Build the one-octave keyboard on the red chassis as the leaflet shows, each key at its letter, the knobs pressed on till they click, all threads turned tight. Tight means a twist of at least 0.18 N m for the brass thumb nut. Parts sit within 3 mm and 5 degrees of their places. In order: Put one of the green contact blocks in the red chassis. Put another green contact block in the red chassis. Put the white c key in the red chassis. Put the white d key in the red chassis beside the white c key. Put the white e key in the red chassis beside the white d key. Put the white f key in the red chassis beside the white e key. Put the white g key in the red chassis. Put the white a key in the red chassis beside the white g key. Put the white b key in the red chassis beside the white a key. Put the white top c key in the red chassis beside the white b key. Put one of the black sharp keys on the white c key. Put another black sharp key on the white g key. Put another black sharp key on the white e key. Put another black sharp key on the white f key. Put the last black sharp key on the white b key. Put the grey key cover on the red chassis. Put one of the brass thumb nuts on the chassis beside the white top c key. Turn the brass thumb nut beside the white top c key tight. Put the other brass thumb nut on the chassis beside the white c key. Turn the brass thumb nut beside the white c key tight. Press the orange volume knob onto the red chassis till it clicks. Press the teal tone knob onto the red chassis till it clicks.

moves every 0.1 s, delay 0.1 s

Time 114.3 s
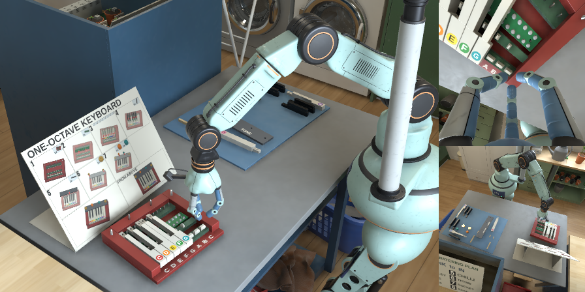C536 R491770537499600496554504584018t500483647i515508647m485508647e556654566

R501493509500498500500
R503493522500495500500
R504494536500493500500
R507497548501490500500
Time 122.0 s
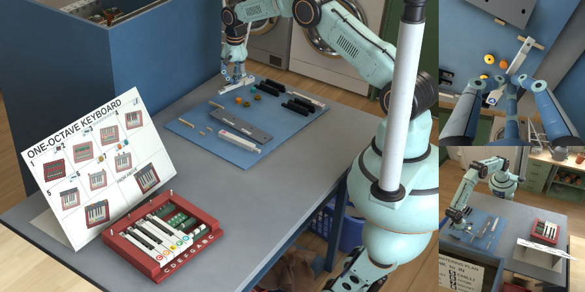C536 R512762703500600499438500579001t500487646i505503646m494503646e570662646

R486499443499514500500
R485499442499515500500
R486500441499515500500
R486500442499514500500
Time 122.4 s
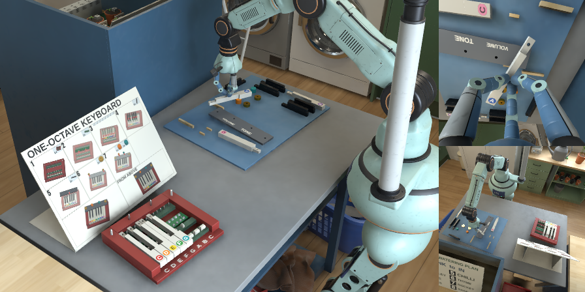C536 R506762677500600499457501590001t500487646i505503646m494503646e567652633

R486500442499514500500
R486500443499514500500
R486500442499514500500
R486500442499514500500
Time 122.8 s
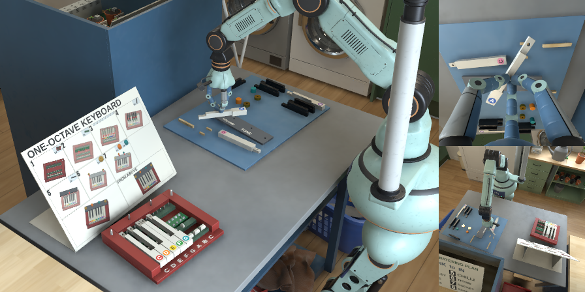C536 R500762652500600499477501597001t500487646i505503646m494503646e565647621

R486500442499514500500
R486499443499514500500
R486500443499514500500
R486500442499515500500
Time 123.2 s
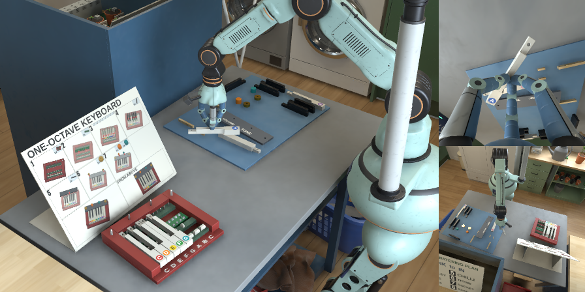C536 R494762627500600499498501600001t500487646i505503646m494503646e561646609

R486500441499515500500
R486500442499514500500
R486500443499514500500
R486500441499515500500
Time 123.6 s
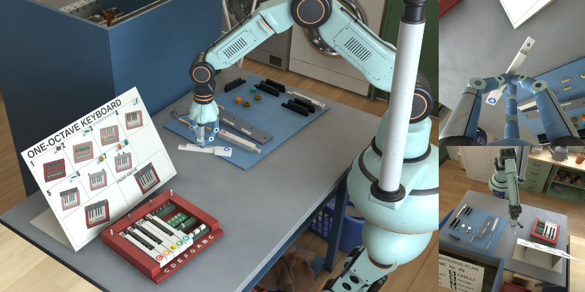C536 R488762602500600498520502598001t500487646i505503646m495503646e558647597

R486500442499514500500
R486500442499514500500
R486500442499514500500
R486500442499514500500
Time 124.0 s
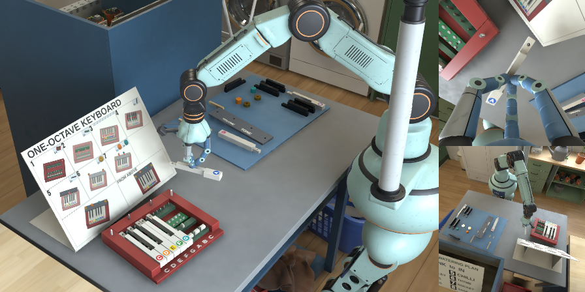C536 R482762576500600498540502591001t500487646i505503646m495503646e554651584

R485500443499514500500
R486500444499514500500
R487503446499514500500
R489508453500512501500
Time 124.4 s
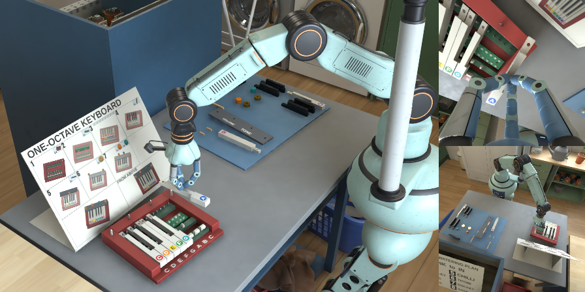C536 R476762552500600498559502581001t500487646i505503646m495503646e550660572

R492515466500508501500
R495519481499504500500
R497515492499502500500
R499509498
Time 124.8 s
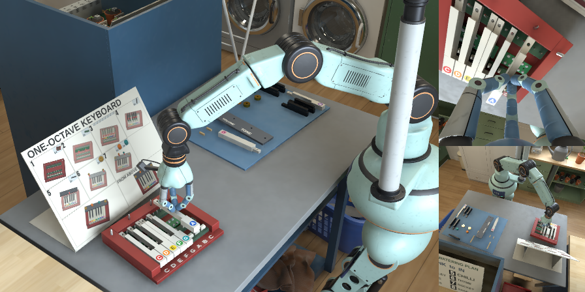C536 R473769539500600498567502574001t500487646i505503646m495503646e548669566

R500504500
hold
hold
hold
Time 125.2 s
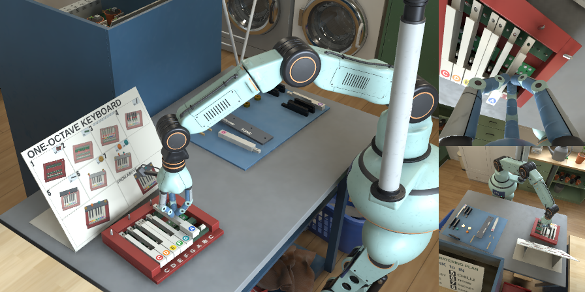C536 R473770539499600497567502574001t500487646i505503646m495503646e547669566

R500501501499500501500
R500503502498500501500
R500503501
R500503500
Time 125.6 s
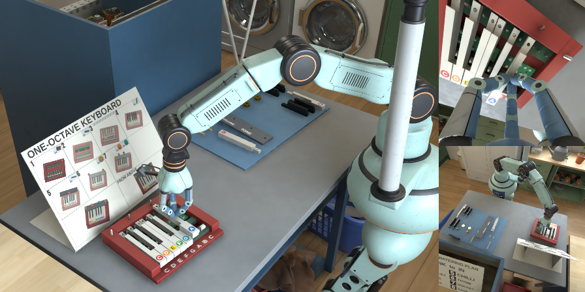C536 R473771539498600496567504574001t500487646i505503646m495503646e547668567

R500504500
R501506500
R500508500
R500508500
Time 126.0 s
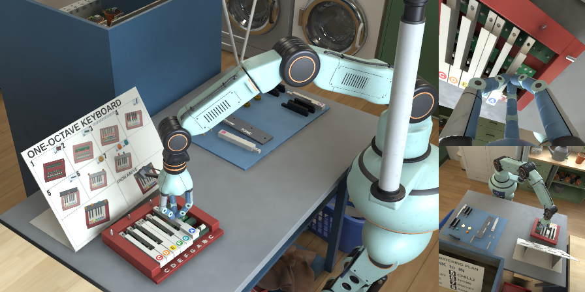C536 R473773539498600496567504574001t500487646i505503646m495503646e547670567

R500505500
R500502500
R500501500
hold
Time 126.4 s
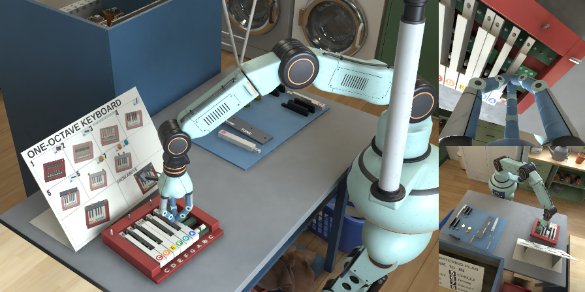C536 R473775539498600496567504574001t500487646i505503646m495503646e547671566

hold
Ri484491489m515491489
Rt500508496i490494493m510494493
Rt500501499i501500498m499501498
Rt500497500i508505500m492505500
Rt500496501i509505501m491505501
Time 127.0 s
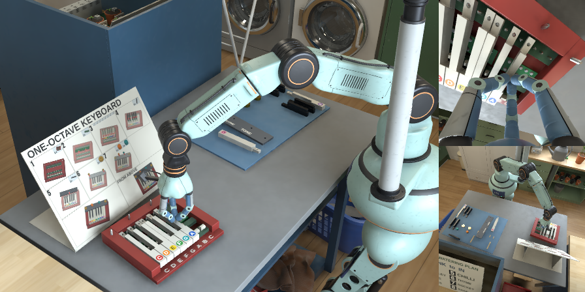C536 R473775539498600496567504574004t500487646i507504645m492504645e547670566

Rt500496501
hold
hold
hold
R500498500
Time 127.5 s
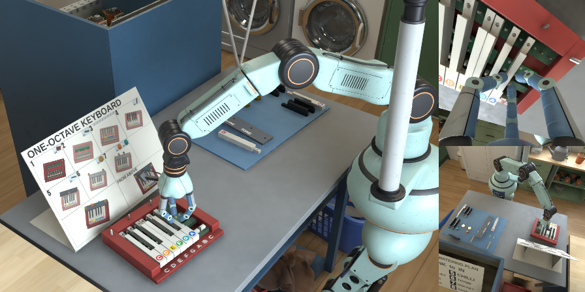C536 R473775539498600496567504574018t500483647i514508647m485508647e547670566

R500494500
R500489501
R502485503t500496500i504502500m497502500
R507489511
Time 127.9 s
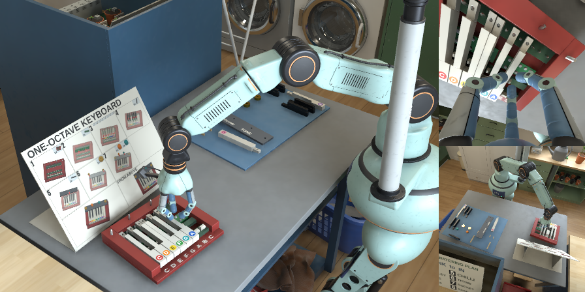C536 R473771540498600496567505574019t500482647i515508647m485509647e548668567

R514494521m497502500
R521498534
R528499544
R531500549
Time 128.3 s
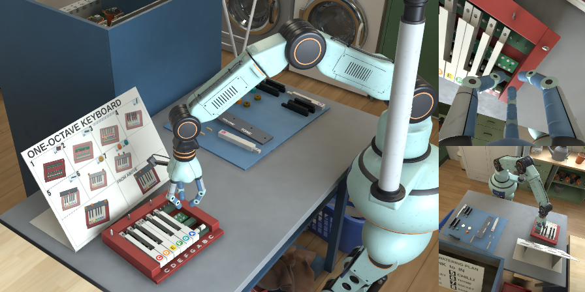C536 R482769553498600495567505574026t500479647i518510647m482510647e552656575

R532500551501499499500
R533500552
R533500551
R533500551
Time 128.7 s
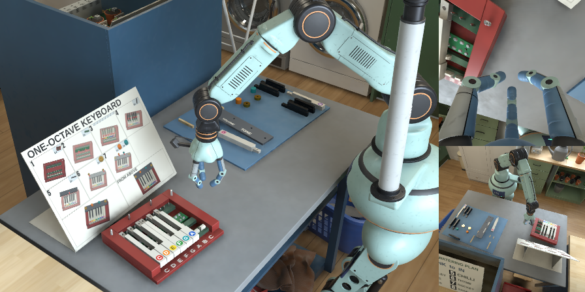C536 R496769575498600496567504574026t500479647i518510647m482510647e559645586

R532500552
R532500552
R532500551
R532500550502500499500
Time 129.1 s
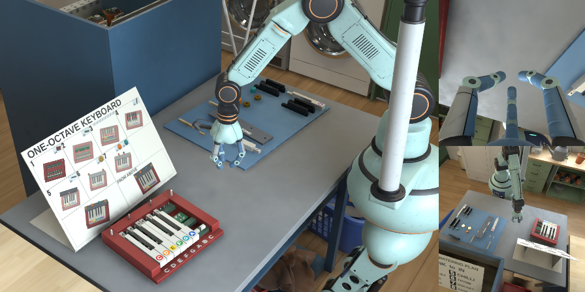C536 R510769598498600496567505574026t500479647i518510647m482510647e566638598

R533501551
R533500552
R533500552
R532500552
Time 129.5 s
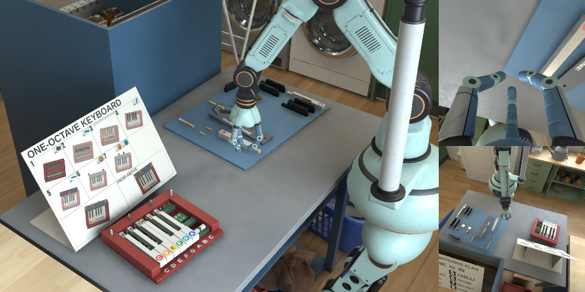C536 R524769620498600497567503574026t500479647i518510647m482510647e573634609

R532500552
R532500552501499500500
R533500552
R533500551501500499500
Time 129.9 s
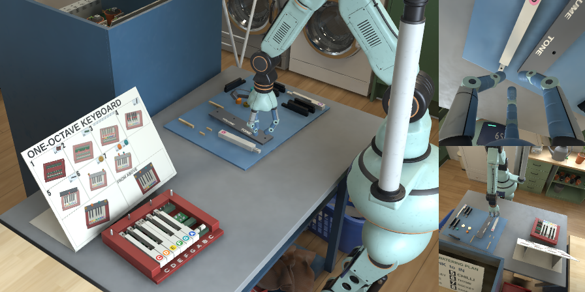C536 R538769643498600497566504575026t500479647i518510647m482510647e581633620

R532500551
R532500551502500499500
R532500552
R532500551
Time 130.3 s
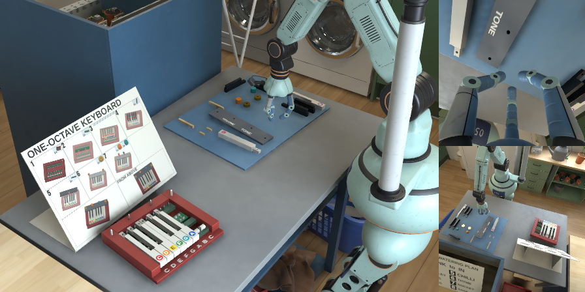C536 R553769665498600498566503575026t500479647i518510647m482510647e588633631

R532500551
R532500551501499499500
R532500552
R532500552
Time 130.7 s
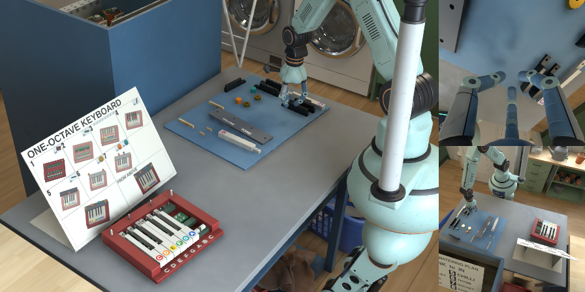C536 R567769687499600498566502575026t500479647i518510647m482510647e595637642

R532501551
R530503548
R527507543
R518514530502500499500
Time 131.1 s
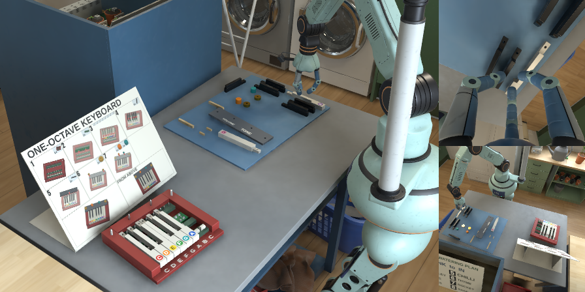C536 R580770708499600498566502575026t500479647i518510647m482510647e602643653

R511519517
R505516507
R501509503
hold
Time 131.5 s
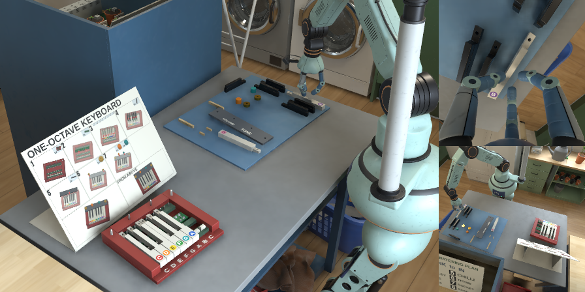C536 R583777712500600499566501575026t500479647i518510647m482510647e602648658

R499501499500500500500
hold
hold
R500502500
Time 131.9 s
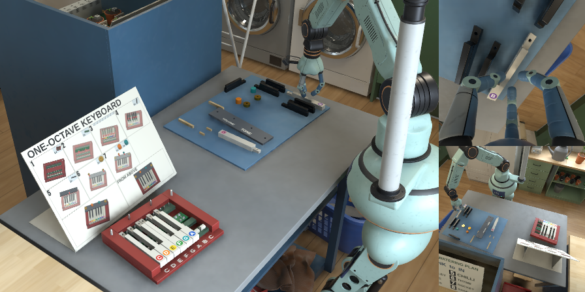C536 R583777712500600499566501575026t500479647i518510647m482510647e602649658

R500504499
R500504499
R500504500
R500504500
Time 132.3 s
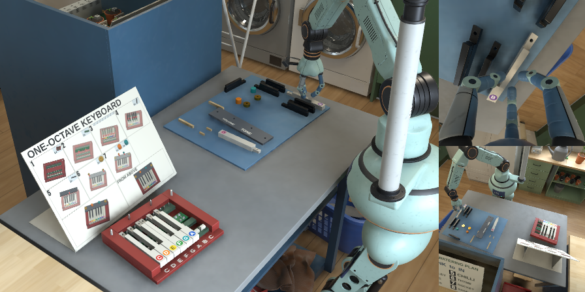C536 R583779712500600499566501575026t500479647i518510647m482510647e602649658

R500504500
hold
hold
Rt500505500i495497500m505497500
hold
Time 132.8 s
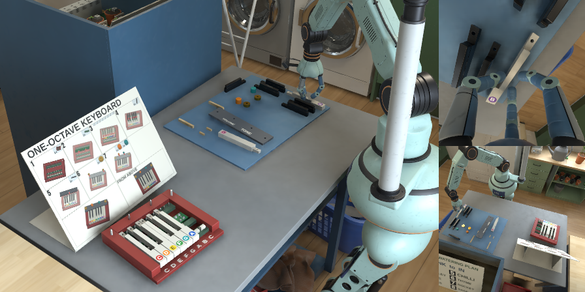C536 R583780712500600499566501575026t500479647i518510647m482510647e602650659

Rt500505500i495497500
Rt500505500i494497500m505497500
Rt500505500i494497500m505497500
Rt500500499i494497499m505497500
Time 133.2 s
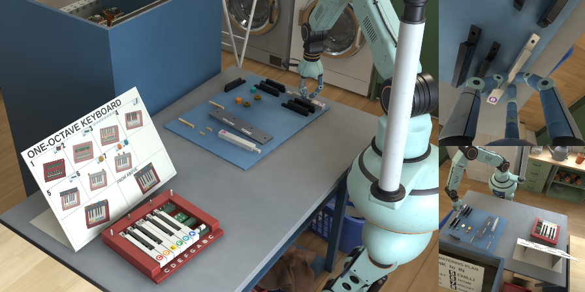C536 R583780712500600499566501575013t500485647i512507647m488507647e602650659

Rt500499499i494496499m505497499
Ri494496499m506496499
hold
Rt500501500i498498499m501499499
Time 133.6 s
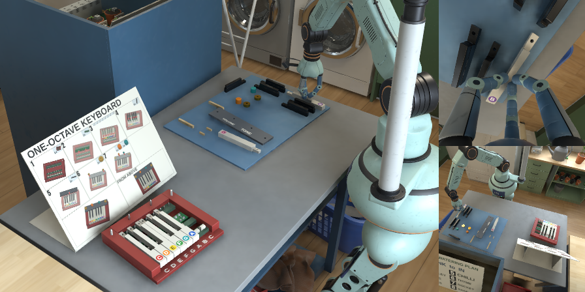C536 R583780712500600499566501575006t500484646i507504647m493504647e602650659

Rt500506498i492495495m508496495
Rt500511495i486492490m514492491
Rt500513494i483490488m517491489
R500498500
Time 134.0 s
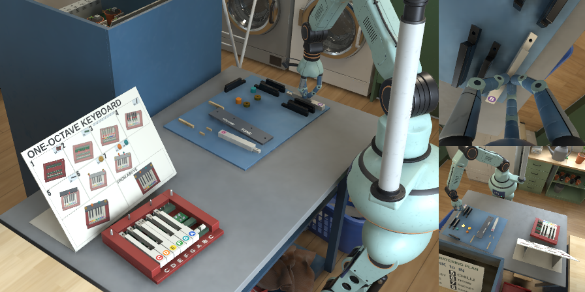C536 R583780712500600499566501575001t500487646i505503646m494503646e602650659

R500493500
R500486500
R500482500
R500485500
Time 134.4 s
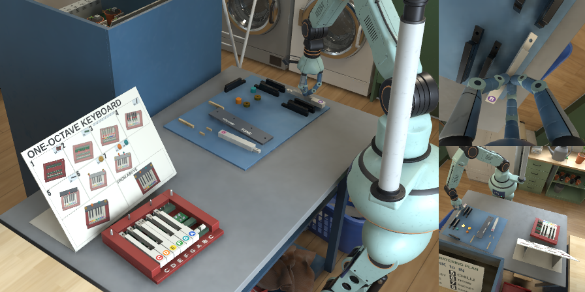C536 R583774712500600500566501576001t500487646i505503646m494503646e603647657

R500490500
hold
hold
R500500500
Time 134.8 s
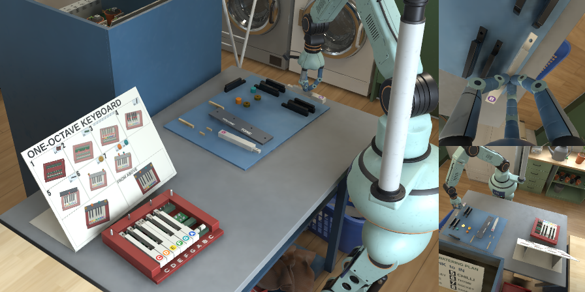C536 R583772712500600499566501575001t500487646i505503646m494503646e603645655

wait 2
R498497497
R495493492
R488486479
R480480467
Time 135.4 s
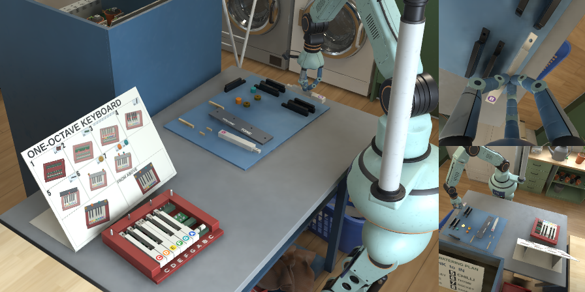C536 R581770709500600499566501575001t500487646i505503646m494503646e602642652

R474480457
R470484450
R468491448499500501500
R468497448
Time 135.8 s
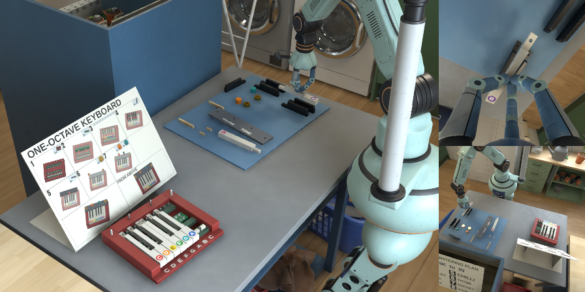C536 R569762690500600500566500575001t500487646i505503646m494503646e598633638

R468500448
R468500448
R468500448
R468500448
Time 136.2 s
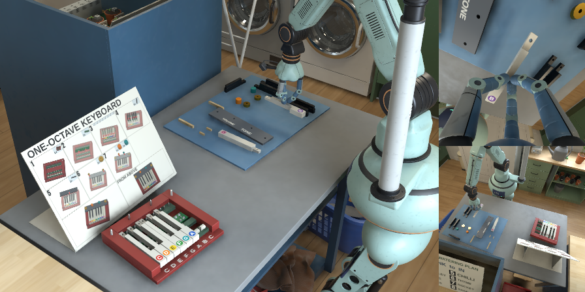C536 R555762668499600500566501576001t500487646i505503646m495503646e592629627

R468500448498501501500
R468500448
R468500448
R468501448
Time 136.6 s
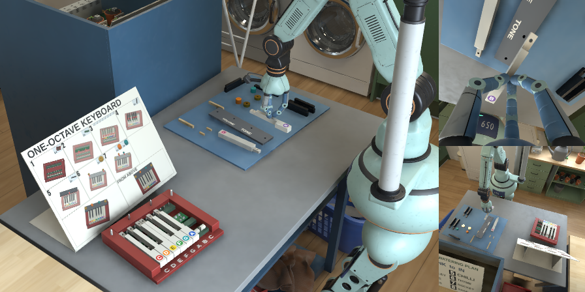C536 R542762645499600499566502575001t500487646i505503646m495503646e586628617

R467501448
R467500448
R467500448
R467500448
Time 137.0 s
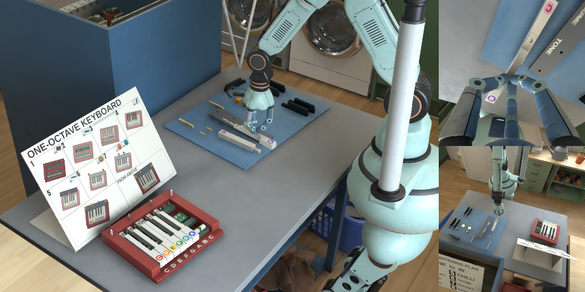C536 R528762622499600499566501575001t500487646i505503646m495503646e579630607

R468500448499501500500
R468500448
R467500448
R467500447499500501500
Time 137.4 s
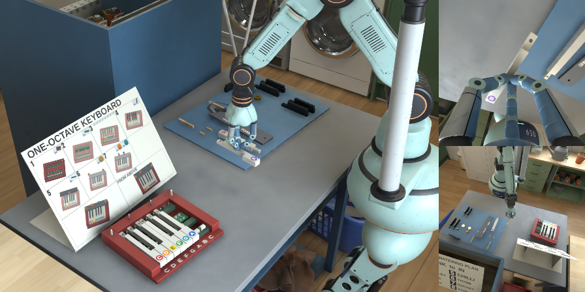C536 R514762600500600499567501574001t500487646i505503646m495503646e571634596

R467500448
R468500449
R468500448
R468500448499500501500
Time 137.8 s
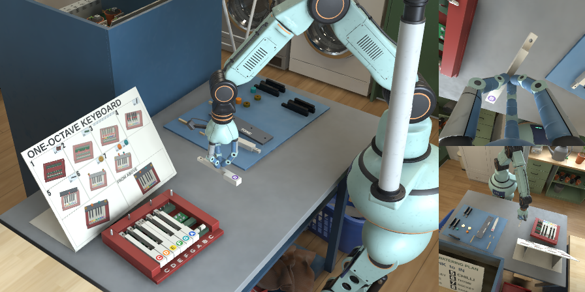C536 R500762577499600499567502574001t500487646i505503646m495503646e563641585

R467500448498501501500
R468500449
R470503452
R473507457
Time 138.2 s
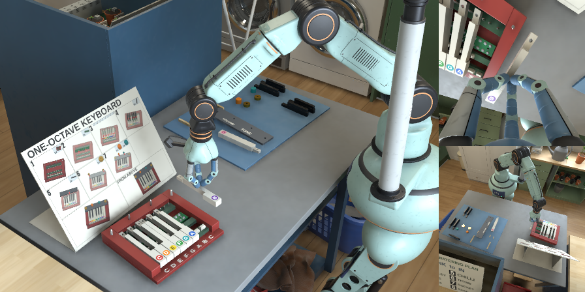C536 R486762555499600497567503574001t500487646i505503646m495503646e556651574

R481514469
R489519482
R495516493
R498510498
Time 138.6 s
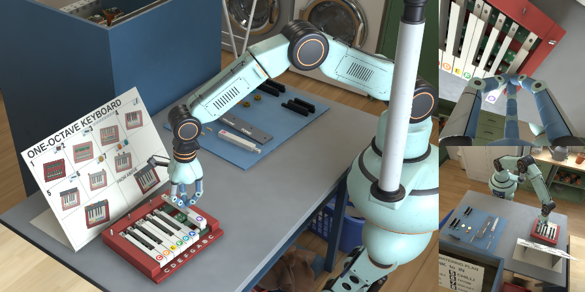C536 R479768543499600497567503574001t500487646i505503646m495503646e551661568

hold
hold
R500500501
hold
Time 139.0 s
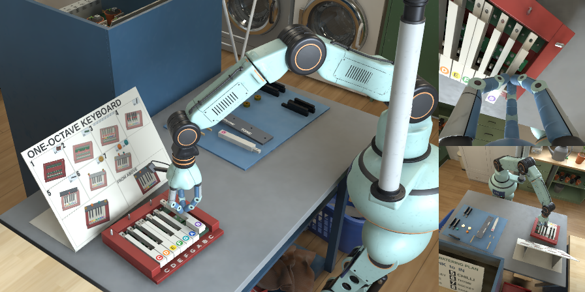C536 R478770543498600497567503574001t500487646i505503646m495503646e550662568

hold
hold
R500501500
R500502501499499501500
R500503501
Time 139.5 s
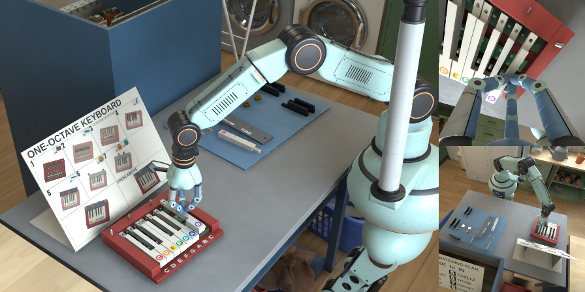C536 R478771543498600496567504574001t500487646i505503646m495503646e550662569

R500503501499500500500
R500505500
R500507500
R500507500
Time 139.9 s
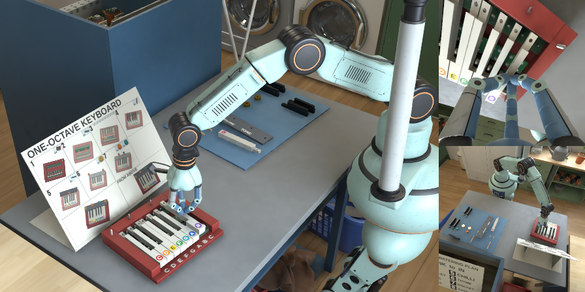C536 R478773543498600496567505574001t500487646i505503646m495503646e550663569

R500507500
R500505500
R500504500
hold
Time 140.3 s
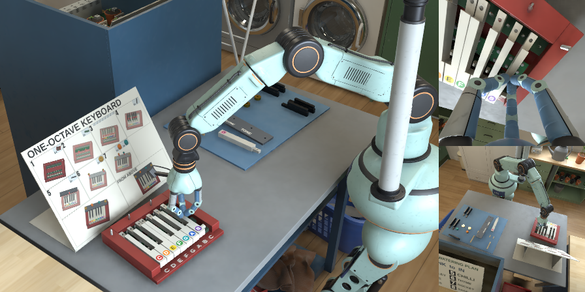C536 R478775543498600496567505574001t500487646i505503646m495503646e549664569

hold
hold
Rt500510495i486492490m513493491
Rt500505497i495498495m504498496
Rt500499500i506504499m494504500
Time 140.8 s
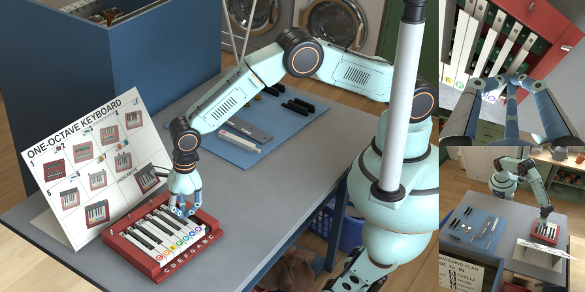C536 R478775543498600496567505574001t500487646i505503646m494503646e549664569

Rt500496501i509506501m491506501
hold
Rm495503501
Rt500499500
